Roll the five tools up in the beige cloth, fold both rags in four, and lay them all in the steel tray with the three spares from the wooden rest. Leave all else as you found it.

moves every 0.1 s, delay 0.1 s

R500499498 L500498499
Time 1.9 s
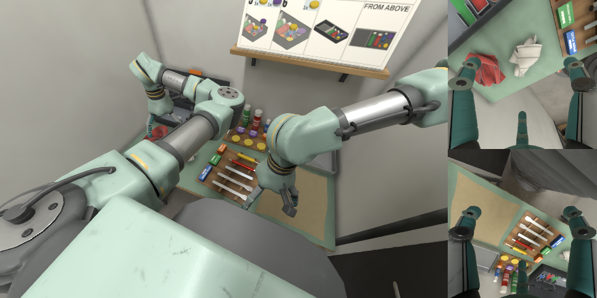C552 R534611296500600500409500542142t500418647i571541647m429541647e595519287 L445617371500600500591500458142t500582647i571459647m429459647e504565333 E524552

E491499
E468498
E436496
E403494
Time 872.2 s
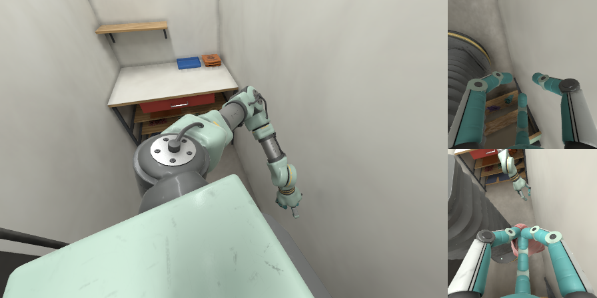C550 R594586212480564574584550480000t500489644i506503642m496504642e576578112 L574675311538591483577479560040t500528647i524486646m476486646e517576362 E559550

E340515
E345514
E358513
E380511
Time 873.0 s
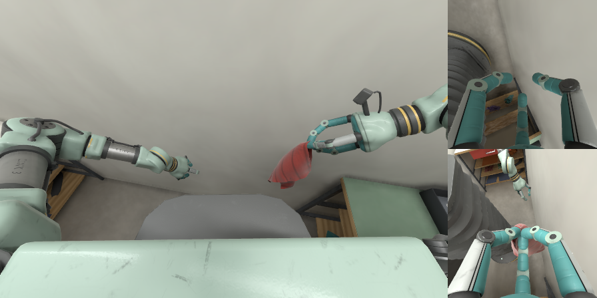C556 R558584308424564513554550567000t500489644i506503642m496504642e640576249 L460673333532591527479479595040t500528647i524486646m476486646e389573303 E498556

hold
hold
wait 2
L507493499503497495500t500502500i502499500m498499500
L514487498506494490500
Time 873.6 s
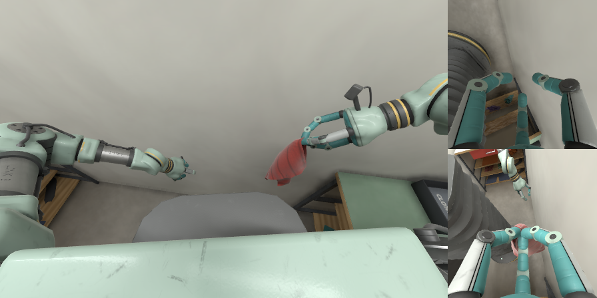C556 R554584311424564510552550569000t500489644i506503642m496504642e639576255 L456672331531591529475479594040t500528647i524486646m476486646e386573299 E497556

L520482498508491486500
L522480498509490485500
L523479498509490485500
L523479498509490485500
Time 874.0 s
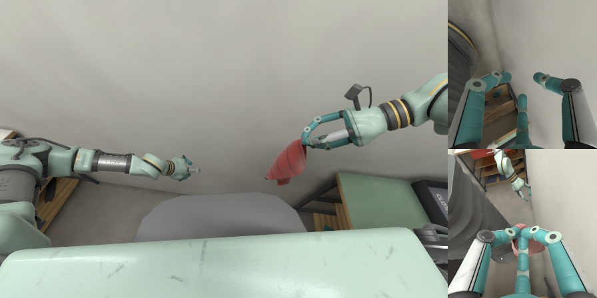C556 R554584311424564510552550569000t500489644i506503642m496504642e639576255 L462667331540583539463476590044t500530647i526485646m474485646e382579292 E497556

L523480499509490485500
L523480499509490484500
L523480499509490484500
L523480498509490484500
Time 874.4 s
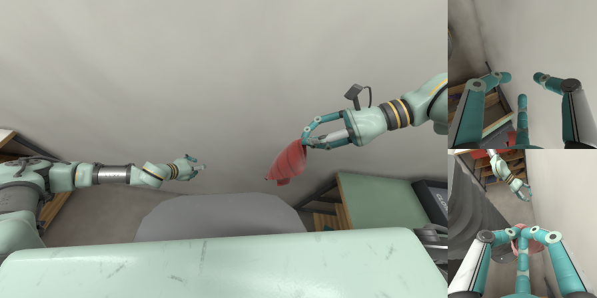C556 R555584311424564510552550569000t500489644i506503642m496504642e639576255 L472660332549569553447475581044t500530647i526485646m474485646e380591283 E497556

L523480498510490485500
L522481498509491485500
L516485499507493489500
L508491499
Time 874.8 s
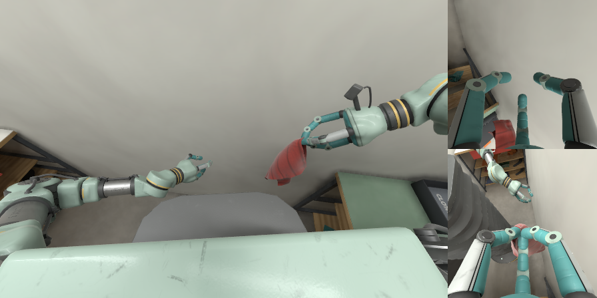C556 R555584311424564510552550569000t500489644i506503642m496504642e639576255 L478654332553556563436477574044t500530647i526485646m474485646e382600277 E497556

hold
hold
hold
hold
hold
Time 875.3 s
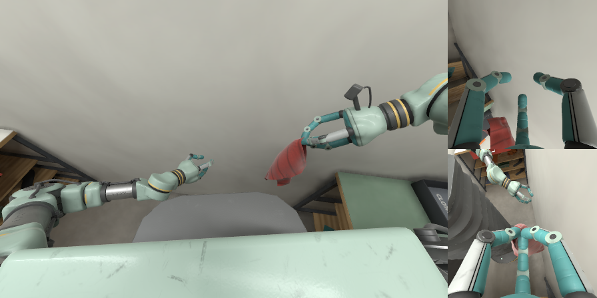C556 R554584311424564510552550569000t500489644i506503642m496504642e639576255 L480653332553553566434478572044t500530647i526485646m474485646e383603275 E497556

hold
L498499499
hold
L498499499
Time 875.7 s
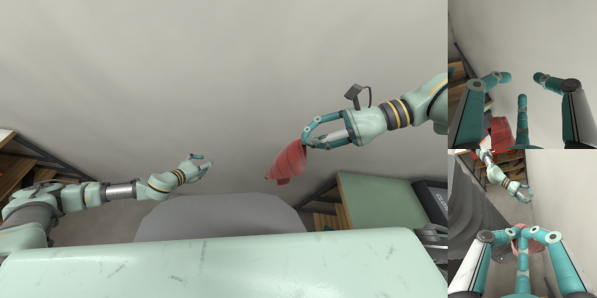C556 R554584311424564510552550569000t500489644i506503642m496504642e639576255 L479653332554553566434478572044t500530647i526485646m474485646e383603275 E497556

hold
hold
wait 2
B499499496
B495495485
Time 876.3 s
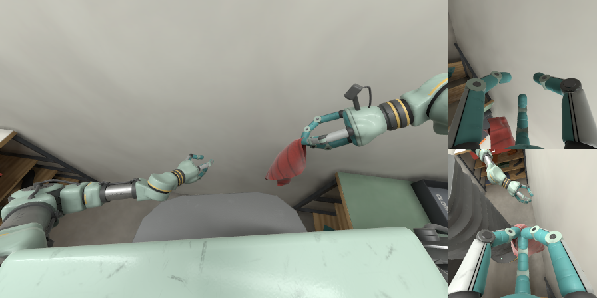C556 R555584311424564510552550569000t500489644i506503642m496504642e639576255 L479653332554553566434478572044t500530647i526485646m474485646e382603274 E497556

B489489470
B483483455
B478479443
B475476434
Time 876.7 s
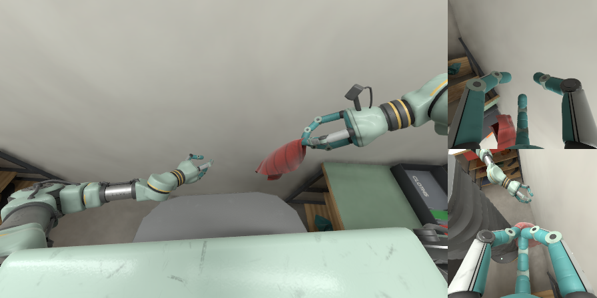C556 R564583308424564512554550568000t500489644i506503642m496504642e648575249 L489652331555553564436478573044t500530647i526485646m474485646e391602275 E497556

B473475430
B474476431
B476478436
B479480444
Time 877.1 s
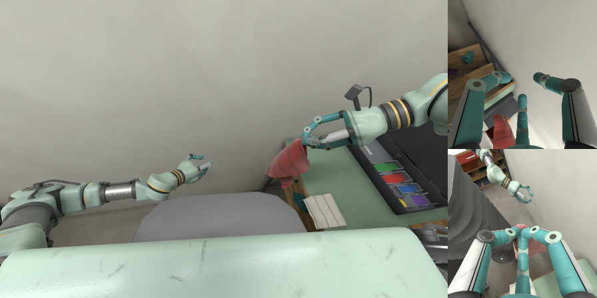C556 R556583310424564512553550568000t500489644i506503642m496504642e637575257 L481651332555553565435478573044t500530647i526485646m474485646e380602275 E497556

B483484455
B489489469
B495495485
B500497491
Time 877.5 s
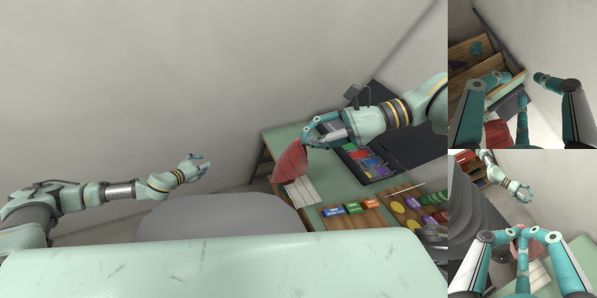C556 R553585310424564511552550569000t500489644i506503642m496504642e637577255 L478653331553553566434478572044t500530647i526485646m474485646e380604274 E497556

B504493481
B506486464
B508480450
B509475440
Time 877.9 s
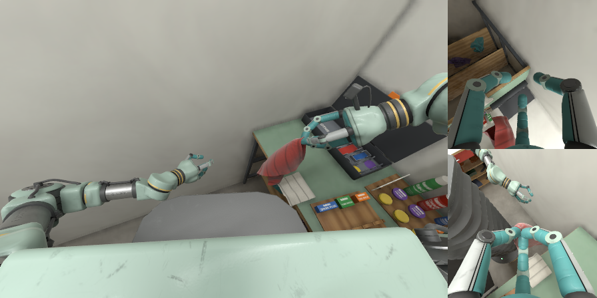C556 R562580311425564513555550567000t500489644i506503642m496504642e646573251 L488650334556553564437478574044t500530647i526485646m474485646e390599281 E497556

B509472433
B509472431
B510474433
B509477440
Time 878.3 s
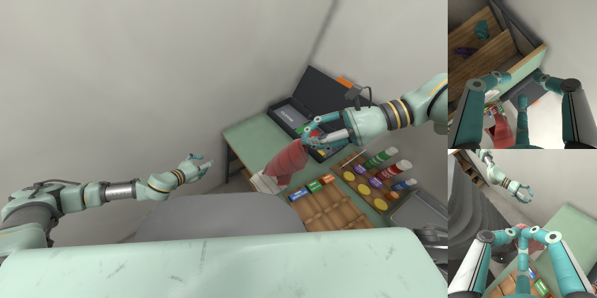C556 R559585311424564512553551568000t500489644i506503642m496504642e639577256 L485654334555553564436478573044t500530647i526485646m474485646e383604276 E497556

B507481452
B505487466
B503493482
L498499498
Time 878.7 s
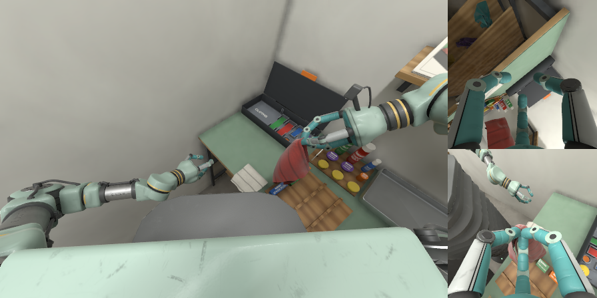C557 R554583312424564510551550570000t500489644i506503642m496504642e638575257 L479652332553553566433478571044t500530647i526485646m474485646e381602273 E497556

hold
hold
hold
hold
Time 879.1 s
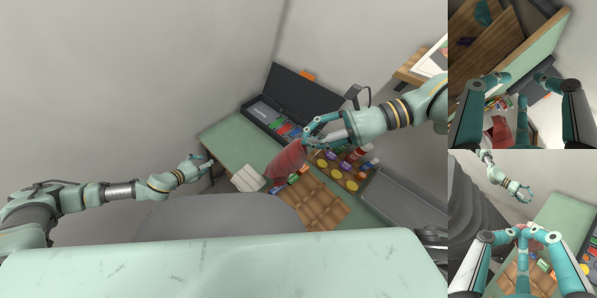C556 R555583311424564510551550570000t500489644i506503642m496504642e641575256 L480652331553553566433478571044t500530647i526485646m474485646e384602273 E497556

hold
hold
hold
hold
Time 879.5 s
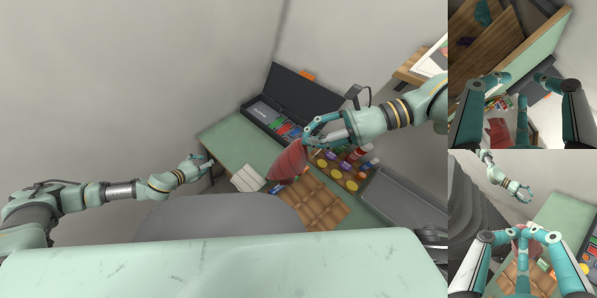C556 R554583312424564509551550570000t500489644i506503642m496504642e639575258 L478652332553553566433478571044t500530647i526485646m474485646e382602274 E497556

hold
hold
hold
hold
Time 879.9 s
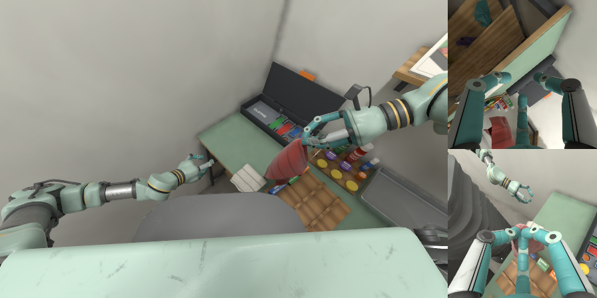C556 R554583313424564509551550570000t500489644i506503642m496504642e639575258 L479652332553553566433478571044t500530647i526485646m474485646e383602274 E497556

hold
hold
hold
hold
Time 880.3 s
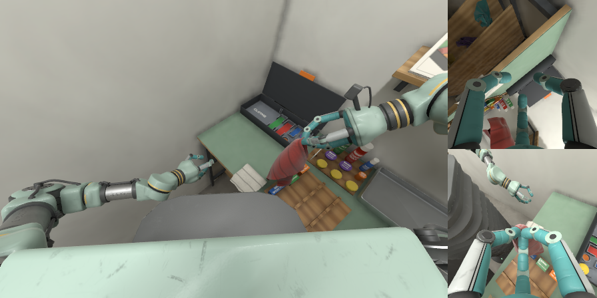C556 R554583313424564510551550570000t500489644i506503642m496504642e639575258 L479652332553553566433478571044t500530647i526485646m474485646e382602274 E497556

hold
hold
hold
hold
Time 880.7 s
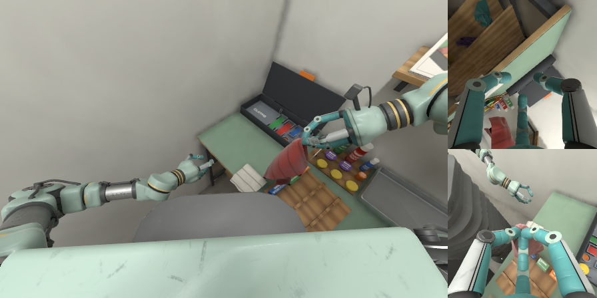C556 R554583313424564509551550570000t500489644i506503642m496504642e639575258 L479652332553553566433478571044t500530647i526485646m474485646e382602274 E497556

hold
hold
hold
hold
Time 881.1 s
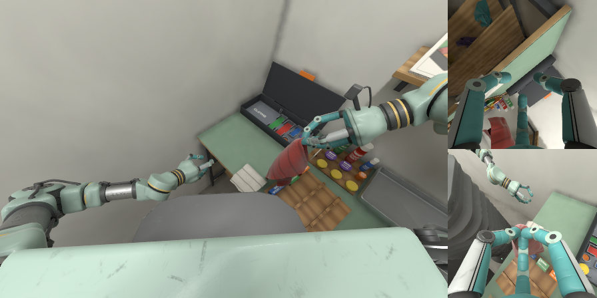C556 R554583313424564510551550570000t500489644i506503642m496504642e639575258 L479652332553553566433478571044t500530647i526485646m474485646e382602274 E497556

hold
hold
hold
hold
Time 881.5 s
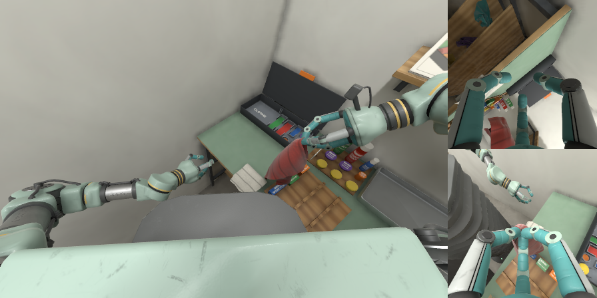C556 R554583313424564509551550570000t500489644i506503642m496504642e639575258 L479652332553553566433478571044t500530647i526485646m474485646e382602274 E497556

hold
hold
hold
hold
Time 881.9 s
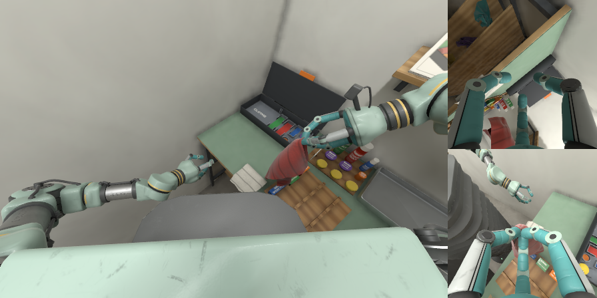C556 R554583313424564509551550570000t500489644i506503642m496504642e639575258 L479652332553553566433478571044t500530647i526485646m474485646e382602274 E497556

hold
hold
hold
hold
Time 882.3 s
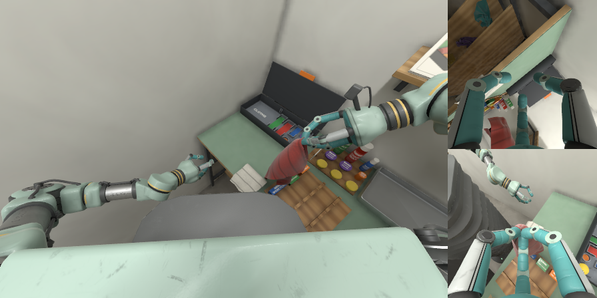C556 R554583313424564509551550570000t500489644i506503642m496504642e639575258 L479652332553553566433478571044t500530647i526485646m474485646e382602274 E497556

hold
hold
hold
hold
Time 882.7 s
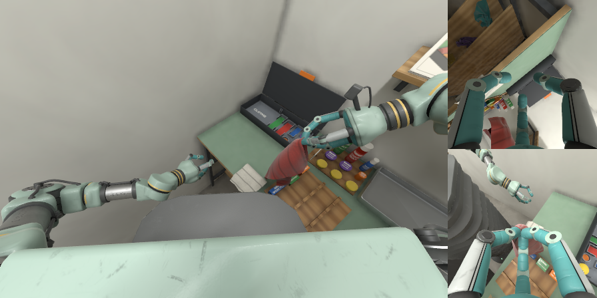C556 R554583313424564509551550570000t500489644i506503642m496504642e639575258 L479652332553553566433478571044t500530647i526485646m474485646e382602274 E497556

hold
hold
hold
hold
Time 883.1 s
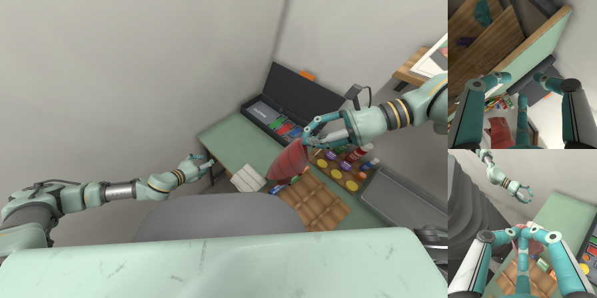C556 R554583313424564509551550570000t500489644i506503642m496504642e639575258 L479652332553553566433478571044t500530647i526485646m474485646e382602274 E497556

hold
hold
hold
hold
hold
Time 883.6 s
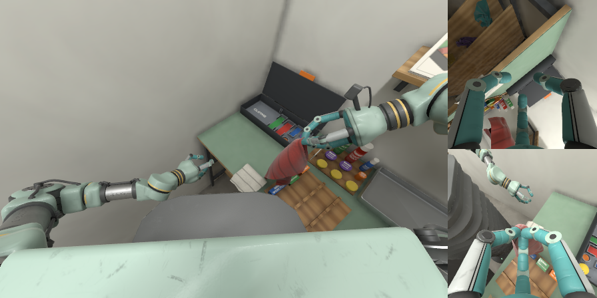C556 R554583313424564509551550570000t500489644i506503642m496504642e639575258 L479652332553553566433478571044t500530647i526485646m474485646e382602274 E497556

hold
hold
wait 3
R492500511501501500500 L501495501501499498500
R485502523502501499500e488512531 L502491502502499496500
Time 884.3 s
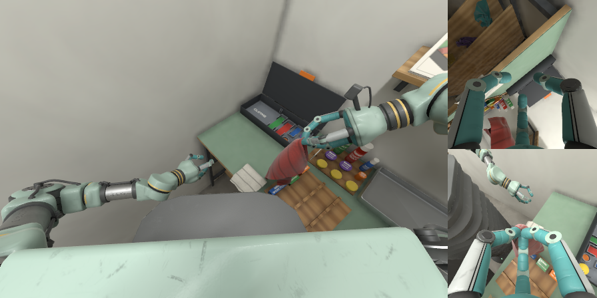C556 R554583313424564509551550570000t500489644i506503642m496504642e639575258 L479652332553553566433478571044t500530647i526485646m474485646e382602274 E497556

R479503533503502499500e482518542 L504488504502498495500
R477503537504502499500e478521545 L504488504503498494500
R476503538504503499500e476520544 L504487505503498494500
R477503537504503499500e474519542 L504487504503498494500
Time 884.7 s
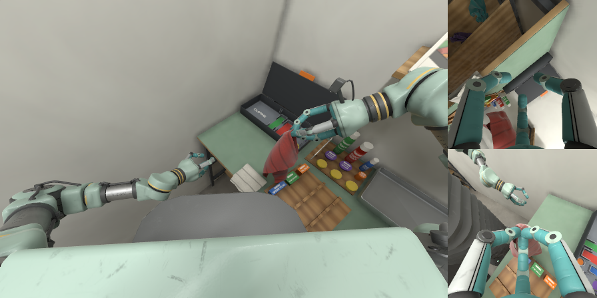C557 R550584320424564513553548570000t500489644i506503642m496504642e636579266 L481649332554549568431480569044t500530647i526485646m474485646e384603272 E497556

R477503537504503499500e472517540 L504486504503499494500
R477503537504503498500e471515539 L505486503503498494500
R476503537504503499500 L505487503503498494500
R477503537505502499500 L505487504503498494500
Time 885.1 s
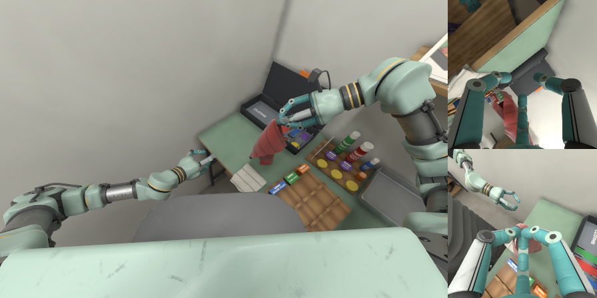C556 R540586336426565518555544571000t500489644i506503642m496504642e624586284 L482644335556543571428482567044t500530647i526485646m474485646e384605271 E497556

R477504536505502499500 L504487505503498494500
R478504536504503498500 L504487504503498494500
R479504534504503498500e471510527 L504487504503498494500
R481504532504503499500e471511524 L505487504503498494500
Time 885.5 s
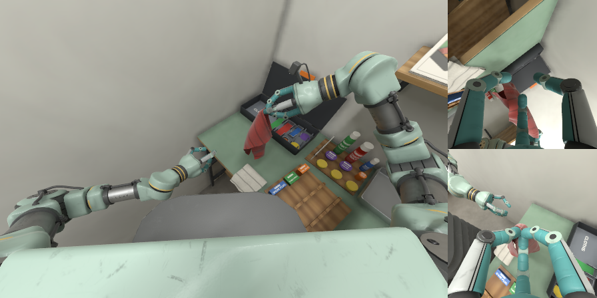C556 R534587347427565522557541571000t500489644i506502642m496504642e617588292 L483641337556537574425485565044t500530647i526485646m474485646e384607271 E497556

R482505529504503499500e473511520 L505486504503498494500
R483506527504503498500e474509519 L505487504503498494500
R485506525502503495500 L505486504503498494500
R486506523499503491500 L504487504503498494500
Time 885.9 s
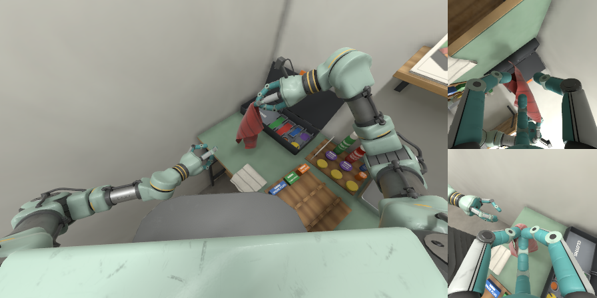C556 R528589358429565527560537571000t500489644i506502642m496504642e608591299 L485636339557531576423488563044t500530647i526485646m474485646e386609269 E497556

R487506521497503488500 L504487504503498494500
R488506519496503486500 L504487504503499494500
R490507516496503485500 L505487504503499494500
R491508514495503485500 L505487504503498494500
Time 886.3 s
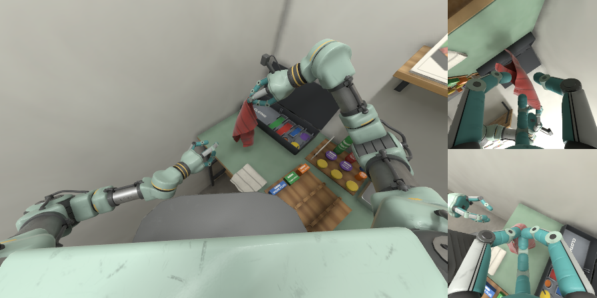C556 R524592365437573527566531568000t500489644i506502642m496504642e602587307 L486632341557525578421491561044t500530647i526485646m474485646e387611268 E497556

R492508512495503486500 L505487504503498494500
R493508511495503486500 L505487504503498494500
R493508511496503486500 L505486505503498494500
R493509510496503486500 L505487504503498494500
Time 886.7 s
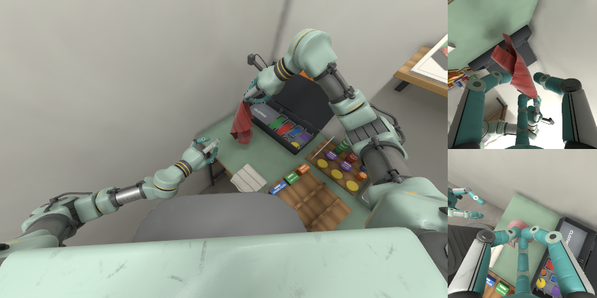C557 R521596370453585524573523564000t500489644i506502642m496504642e594579315 L488628343557517580419495559044t500530647i526485646m474485646e390614267 E497556

R493509510496503486500 L505487504503498494500
R493509510496503486500e472486517 L505487504503498494500
R494509510496503485500e471486516 L505486505503498494500
R494509510496503485500e469485516 L505487504503498494500
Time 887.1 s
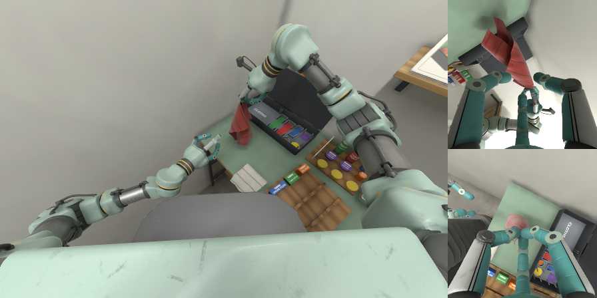C557 R519600374468592521578514561000t500489644i506502642m496504642e586573321 L490624344556511582418499557044t500530647i526485646m474485646e393616267 E497556

R493509510495503486500e468485515 L505487504503498494500
R494509510496503487500 L505488504503498494500
R496506507497502490500 L504490502
hold
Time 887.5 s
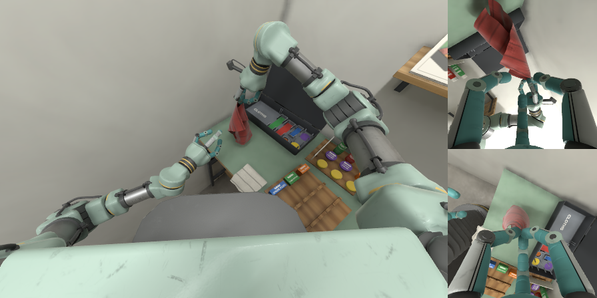C557 R518603377482597517581505558000t500489644i506502642m496504642e579570324 L491620346555505583417502555044t500530647i526485646m474485646e396618266 E497556

L501497499
hold
hold
hold
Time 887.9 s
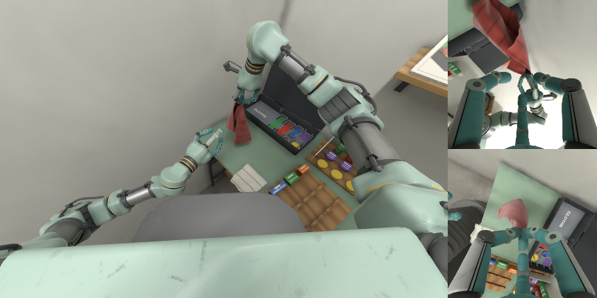C557 R518604378487598516582502557000t500489644i506502642m496504642e576568325 L492619346555503583416503555044t500530647i526485646m474485646e397619266 E497556

hold
L501499499
hold
hold
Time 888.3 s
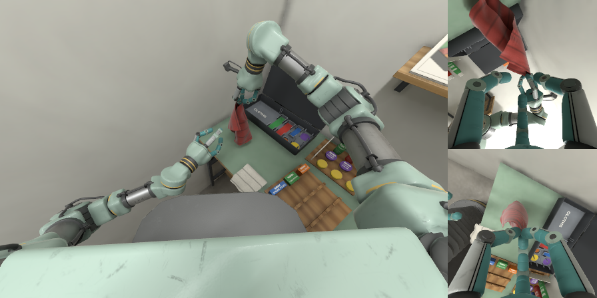C557 R518604378487598516582502557000t500489644i506502642m496504642e576568325 L492619346555503583416503555044t500530647i526485646m474485646e397619266 E497556

L501498499
hold
hold
hold
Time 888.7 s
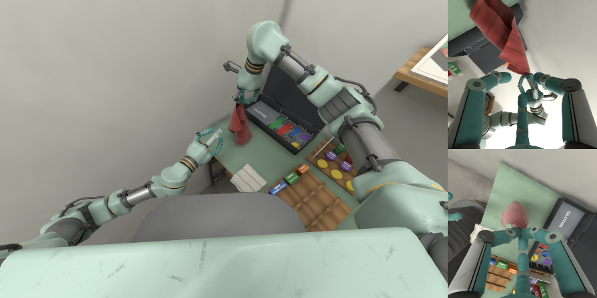C557 R518604378487598516582502557000t500489644i506502642m496504642e576568325 L492619346555503584416503555044t500530647i526485646m474485646e397619266 E497556

hold
hold
hold
hold
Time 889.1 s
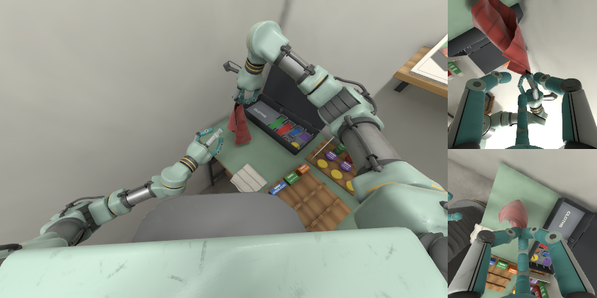C557 R518604378487598516582502557000t500489644i506502642m496504642e576568325 L492619346555503583416503555044t500530647i526485646m474485646e397619266 E497556

hold
hold
hold
hold
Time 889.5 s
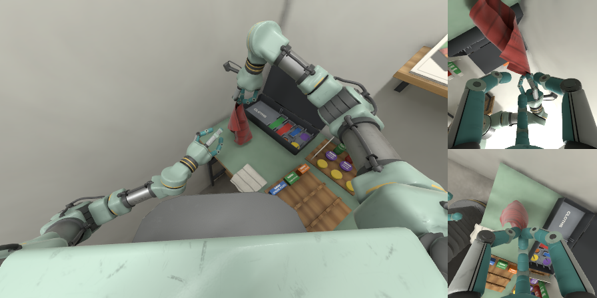C557 R518604378487598516582502557000t500489644i506502642m496504642e576568325 L492619346555503583416503555044t500530647i526485646m474485646e397619266 E497556

hold
hold
hold
hold
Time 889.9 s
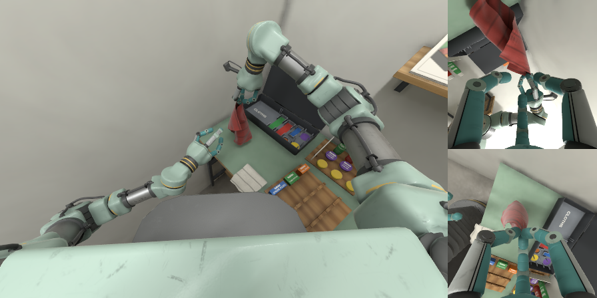C557 R518604378487598516582502557000t500489644i506502642m496504642e576568325 L492619346555503583416503555044t500530647i526485646m474485646e397619266 E497556

hold
hold
hold
hold
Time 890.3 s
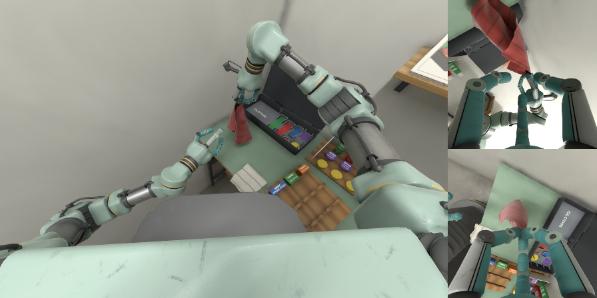C557 R518604378487598516582502557000t500489644i506502642m496504642e576568325 L492619346555503583416503555044t500530647i526485646m474485646e397619266 E497556

hold
hold
hold
hold
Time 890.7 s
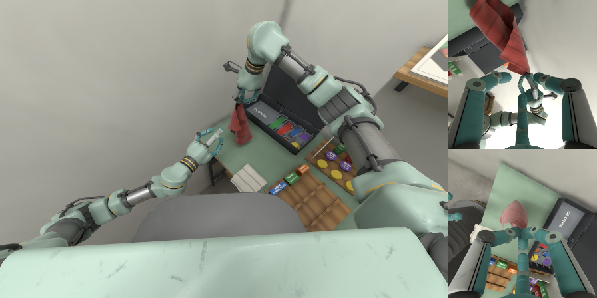C557 R518604378487598516582502557000t500489644i506502642m496504642e576568325 L492619346555503583416503555044t500530647i526485646m474485646e397619266 E497556

hold
hold
hold
hold
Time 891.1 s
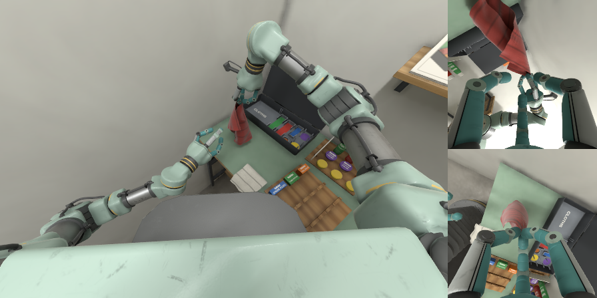C557 R518604378487598516582502557000t500489644i506502642m496504642e576568325 L492619346555503583416503555044t500530647i526485646m474485646e397619266 E497556

hold
hold
hold
hold
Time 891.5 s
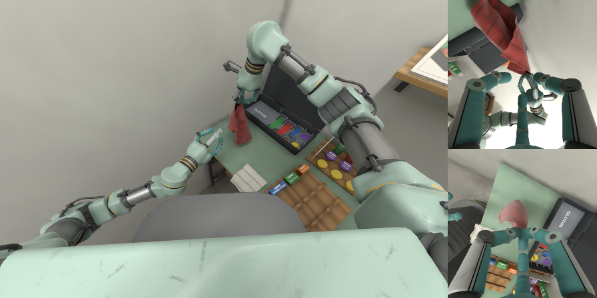C557 R518604378487598516582502557000t500489644i506502642m496504642e576568325 L492619346555503583416503555044t500530647i526485646m474485646e397619266 E497556

hold
hold
hold
hold
